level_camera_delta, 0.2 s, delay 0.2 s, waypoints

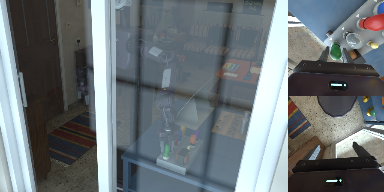R -406 834 1791, 0 100 0, 59 0 -81, 110. L 155 858 1244, 1 100 0, 96 -1 28, 44. Base. Camera 961, 1 40 91, 100 -3 0

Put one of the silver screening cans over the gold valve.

R500499499500500500500 L500430500500500501500 B500500500
